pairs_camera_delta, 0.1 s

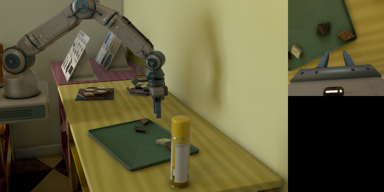R 56 71 1538, 5 95 31, -12 -30 95, 45. Base. Camera 592, 0 -95 -30

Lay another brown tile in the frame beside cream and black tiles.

position x=+12 y=+16 z=-52 rotation rx=-0.4 ry=+3.5 rz=+0.5 | base forward=+0 left=+0 turn_left=+0.0
